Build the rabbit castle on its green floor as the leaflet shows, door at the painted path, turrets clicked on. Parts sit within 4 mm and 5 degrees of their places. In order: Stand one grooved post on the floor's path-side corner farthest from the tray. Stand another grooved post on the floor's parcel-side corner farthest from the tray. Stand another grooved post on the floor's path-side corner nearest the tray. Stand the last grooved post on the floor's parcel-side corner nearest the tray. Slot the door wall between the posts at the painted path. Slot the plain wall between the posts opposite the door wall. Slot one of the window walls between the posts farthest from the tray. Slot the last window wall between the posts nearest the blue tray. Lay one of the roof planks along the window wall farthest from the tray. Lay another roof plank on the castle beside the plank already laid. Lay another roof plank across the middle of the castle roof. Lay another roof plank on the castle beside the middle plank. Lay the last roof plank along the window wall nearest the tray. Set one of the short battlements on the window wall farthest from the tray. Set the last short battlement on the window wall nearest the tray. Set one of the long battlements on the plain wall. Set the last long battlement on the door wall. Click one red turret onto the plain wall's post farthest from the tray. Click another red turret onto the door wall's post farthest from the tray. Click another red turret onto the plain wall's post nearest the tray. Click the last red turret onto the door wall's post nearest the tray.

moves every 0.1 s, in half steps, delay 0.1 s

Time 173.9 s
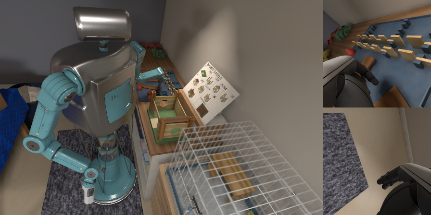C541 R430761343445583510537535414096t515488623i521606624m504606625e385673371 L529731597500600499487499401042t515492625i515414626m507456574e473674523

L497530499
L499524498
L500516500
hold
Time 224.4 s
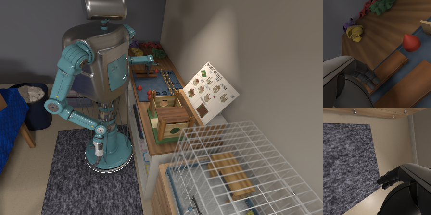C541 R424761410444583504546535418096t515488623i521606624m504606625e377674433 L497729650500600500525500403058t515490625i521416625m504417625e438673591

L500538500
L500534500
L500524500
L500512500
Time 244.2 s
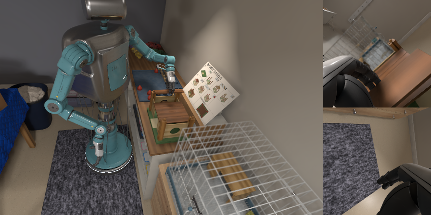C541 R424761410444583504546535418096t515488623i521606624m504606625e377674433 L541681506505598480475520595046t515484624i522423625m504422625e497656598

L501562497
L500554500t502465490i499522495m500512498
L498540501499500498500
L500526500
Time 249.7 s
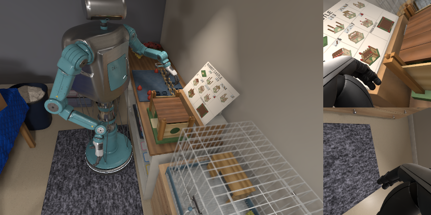C541 R424761410444583504546535418096t515488623i521606624m504606625e377673433 L550690550513599494412514545055t515488624i521419625m504418626e471655615

L521588591502448503500
L521590591500448504500
L521588588501450506500
L519582580501454506500
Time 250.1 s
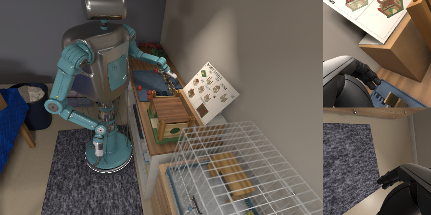C541 R424761410444583504546535418096t515488623i521606624m504606625e377673433 L554708570510599499401510509055t515488624i521419625m504418626e462663609

L515572570500460504500
L511554552501470502500
L508534532501480502500
L504518514
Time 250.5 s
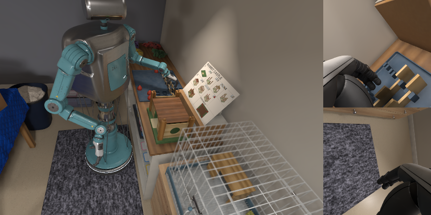C541 R424761410444583504546535418096t515488623i521606624m504606625e377673433 L558722586507600501402507479055t515488624i521419625m504418626e461669602

hold
hold
hold
hold
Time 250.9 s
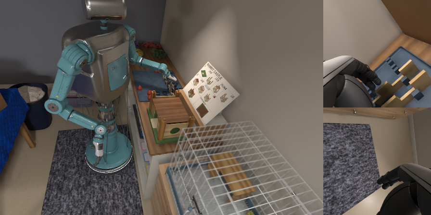C541 R424761410444583504546535418096t515488623i521606624m504606625e377673433 L558724588506600502403506476055t515488624i521419625m504418626e461670600

hold
Lt500494500i500506500m500506499
Lt500489500i500511500m500512499
Lt500488500i500512500m500513500
Lt500489500i500512500m500512500
Lt500491500i500505500m500505500
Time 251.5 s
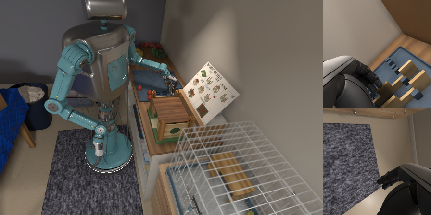C541 R424761410444583504546535418096t515488623i521606624m504606625e377673433 L558725588506600502403506476037t515480624i521428626m504428625e461670600

Lt500498500i500505500m500505500
Lt500497500
Lt500498499i500503499
Lt501490498i500508498m500503499
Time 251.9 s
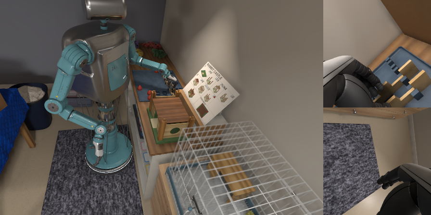C541 R424761410444583504546535418096t515488623i521606624m504606625e377673433 L558725588506600502403506476023t515473624i521435626m504435625e461670600

Lt500499500i500501500m500501500
L500504500t500495499i500503499m500502499
L500512500t499503501i500496501m500499500
L500522500501498497500
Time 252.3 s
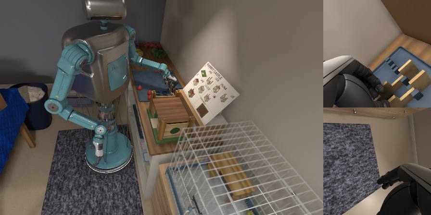C541 R424761410444583504546535418096t515488623i521606624m504606625e377673433 L558725588506600502403506476016t516469624i521439625m504437625e461670600

L501532497
L501534497
L500528500
L500516500
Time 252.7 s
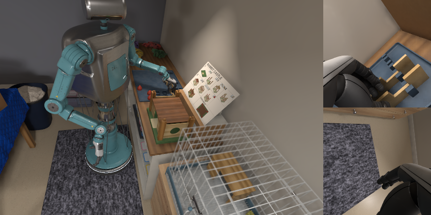C541 R424761410444583504546535418096t515488623i521606624m504606625e377673433 L558731587507600502404508475019t515470624i521436625m504436625e461672597

L500506500
hold
hold
Lt500495500i500505500m500504500
hold
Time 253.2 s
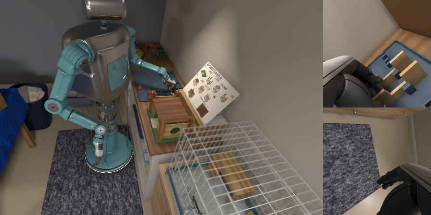C541 R424761410444583504546535418096t515488623i521606624m504606625e377673433 L558733587508600502404508475019t515470624i521436625m504436625e461672597

Lm500504500
Lt500496500i500505500m500504500
Lt500496500i500505500m500504500
Lt500496500i500505500m500504500
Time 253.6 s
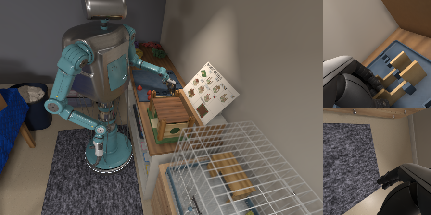C541 R424761410444583504546535418096t515488623i521606624m504606625e377673433 L558733587507600502404508475009t515465624i521441625m504441625e461672597

Lt500496500i500506500m500505500
Lt500501500i500501500m500505500
Lt500499499i500502499m501500500
Lt501491497i500506497m500501498
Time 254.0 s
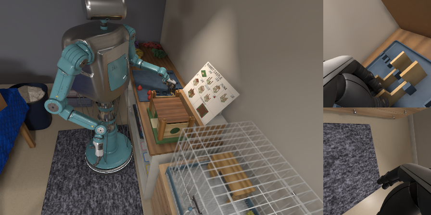C541 R424761410444583504546535418096t515488623i521606624m504606625e377673433 L558733587508600502404508475003t515463625i521445626m504445626e461672597

Lt502483494i499511495m500503497
Lt502479492i499513495m500506497
hold
Lt502481493
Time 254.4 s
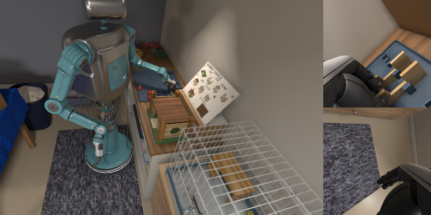C541 R424761410444583504546535418096t515488623i521606624m504606625e377673433 L558733587507600502404508475001t515462624i521446625m504445624e461672597

Lt502482493i499513494
hold
hold
Lt503482493i500510496
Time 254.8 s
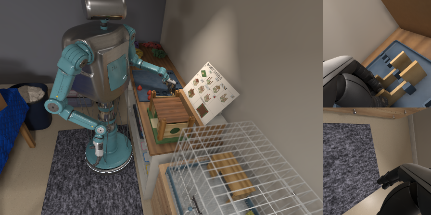C541 R424761410444583504546535418096t515488623i521606624m504606625e377673433 L558733587507600502404508475001t515461624i520446625m504445625e461672597

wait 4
Lt502482493
hold
hold
hold
L500488500
L500474500
L500452500
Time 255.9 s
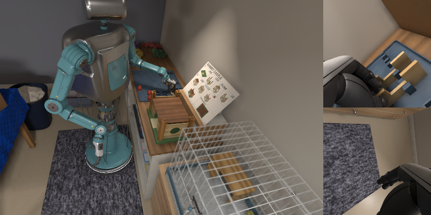C541 R424761410444583504546535418096t515488623i521606624m504606625e377673433 L558732587507600502404508475001t516461624i522446625m504445625e461672597

L499434498500502500500
L496422486500506500500
L490420469501510502500
L485420446499516503500
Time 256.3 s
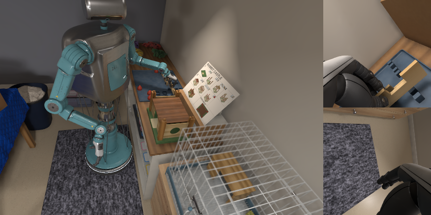C541 R424761410444583504546535418096t515488623i521606624m504606625e377673433 L558719586508600502403508477001t516461624i522446625m504445625e460670601

L479424424498524501500e510486520
L474430408498530501500
L471432400498534501500
L474432394498534501500
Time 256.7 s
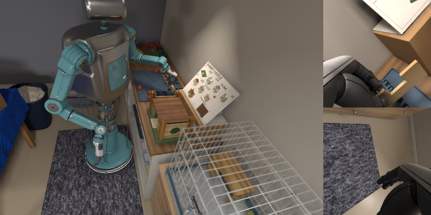C541 R424761410444583504546535418096t515488623i521606624m504606625e377674433 L553703571507600500401507493001t516461624i522446625m504445625e462667605

L475432391498534501500
L478436392498536501500
L481440389498536501500
L483442386498536501500
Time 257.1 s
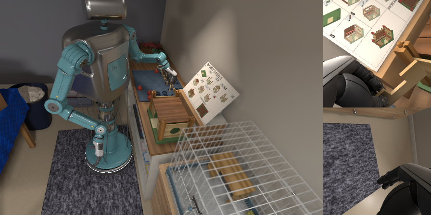C541 R424761410444583504546535418096t515488623i521606624m504606625e377673433 L548688548507600498402507518001t516461624i522446625m504445625e472667602

L487444384498538501500
L491450383498538501500
L495458381498538501500
L500468378498540501500
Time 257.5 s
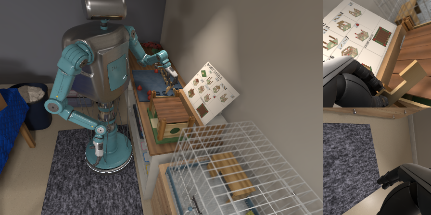C541 R424761410444583504546535418096t515488623i521606624m504606625e377673433 L545676523506600496411507544001t516461624i522446625m504445625e488667590

L503480376498540501500
L509492374498540501500
L514498374498540501500
L518502374497540499500
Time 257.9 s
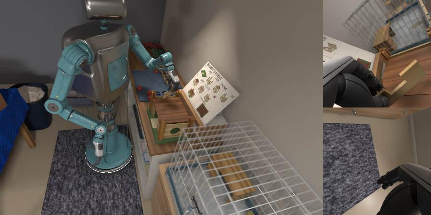C541 R424761410444583504546535418096t515488623i521606624m504606625e377673433 L545672496503600495428506569001t516461624i522446625m504445625e501665571

L523504373496540500500
L526506374497540502500
L527508375498540501500e546434422
L528510386497536499500e544426431
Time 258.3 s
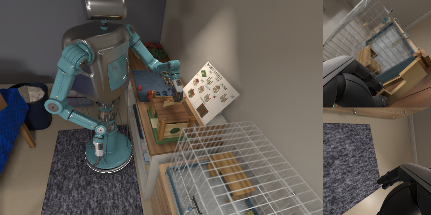C541 R424761410444583504546535418096t515488623i521606624m504606625e377673433 L549672469500600494451506587001t516461624i522446625m504445625e509658551

L528514405497530499500
L520516429497522499500
L512514455497512499500
L506510480497506499500
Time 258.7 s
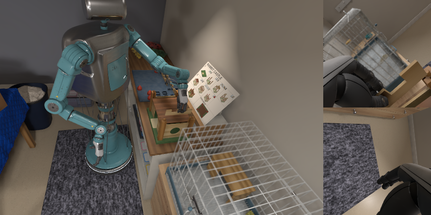C541 R424761410444583504546535418096t515488623i521606624m504606625e377674433 L554675448499600494473505596001t516461624i522446625m504445625e515644535

hold
hold
hold
L500502500
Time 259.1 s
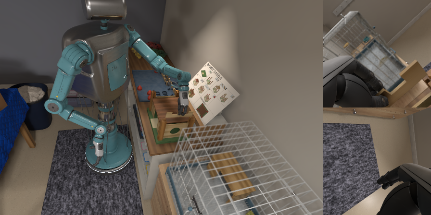C541 R424761410444583504546535418096t515488623i521606624m504606625e377674433 L555676446499600493476506597001t516461624i522446625m504445625e515643532

L502508499498498501500
L503512501
L500512500
L500510500
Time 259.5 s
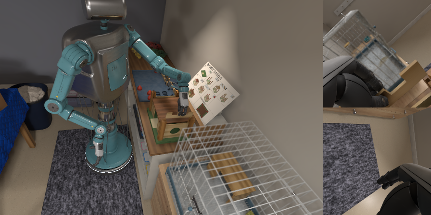C541 R424761410444583504546535418096t515488623i521606624m504606625e377674433 L555677445498600492475507597001t516461624i522446625m504445625e514643532

L500512500499500498500
L500512500
L501512502
L503510501
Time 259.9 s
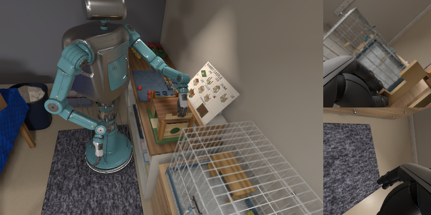C541 R424761410444583504546535418096t515488623i521606624m504606625e377674433 L555680445499600492475508597001t516461624i522446625m504445625e514644533

L506504501
L506502501
L500504500501500494500
L497508499
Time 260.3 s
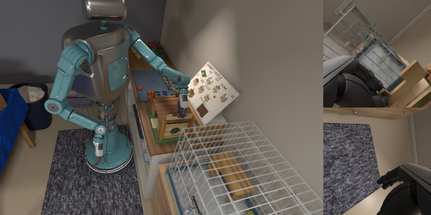C541 R424761410444583504546535418096t515488623i521606624m504606625e377673433 L556681446499600492475508597001t516461624i522446625m504445625e514644533

L494510499501500497500
L497508499
hold
hold
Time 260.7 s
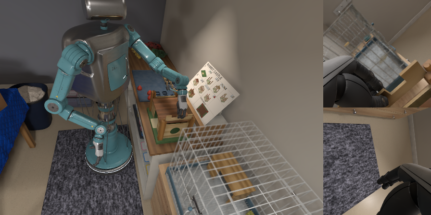C541 R424761410444583504546535418096t515488623i521606624m504606625e377674433 L555683446502600492475508597001t516461624i522446625m504445625e513646533

hold
L500508500
L500518500
L500528500
L500532500
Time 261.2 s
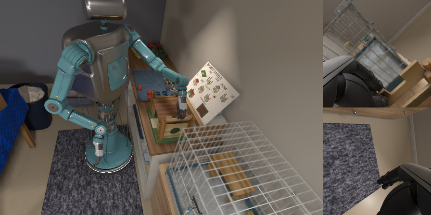C541 R424761410444583504546535418096t515488623i521606624m504606625e377674433 L555685446502600492475508597001t516461624i522446625m504445625e513646533

L500532500
L500528500
L500520500
L500510500
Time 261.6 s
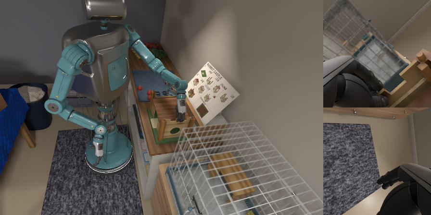C541 R424761410444583504546535418096t515488623i521606624m504606625e377674433 L555692446502600492475508597001t516461624i522446625m504445625e511648532

L500504500
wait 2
Lt501491497i499505498m500503499
Lt501500500i500501500m500501500
Lt500501500i500499500m500499500
Lt500502500i500498500m500498500
Lt500502500i500498500m500497500
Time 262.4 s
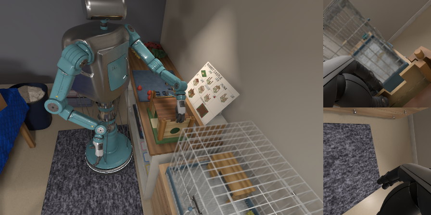C541 R424761410444583504546535418096t515488623i521606624m504606625e377674433 L555693446502600492475508597003t516463624i522445626m504444625e511648532

Lt500502500i500497500m500497500
Lt500507500i500492500m500493500
hold
hold
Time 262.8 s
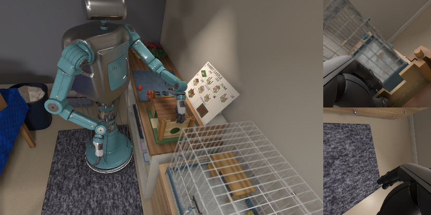C541 R424761410444583504546535418096t515488623i521606624m504606625e377674433 L555693446502600492475508597010t516466624i522441626m504440625e511648532

hold
hold
hold
L500494500
L500484500
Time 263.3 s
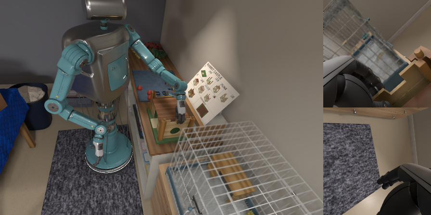C541 R424761410444583504546535418096t515488623i521606624m504606625e377674433 L555693446502600492475508597020t516470624i522435626m504436625e511648532

L500466500
L500448500
L496440509502496499500
L490442525502492499500
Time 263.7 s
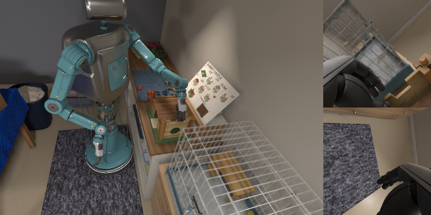C541 R424761410444583504546535418096t515488623i521606624m504606625e377674433 L555686446502600492475508597020t516471624i522435626m504436625e512647533

L478460549500486500500
L470484573500478500500
L461506592501472502500
L456520604501470502500
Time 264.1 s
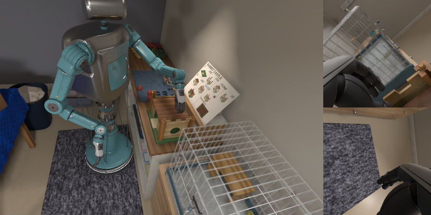C541 R424761410444583504546535418096t515488623i521606624m504606625e377673433 L551677455504600493465508593020t516471624i522435626m504436625e513652544

L458526611501468502500
L460528614501466502500
L464530616501464502500
L469530618501464502500
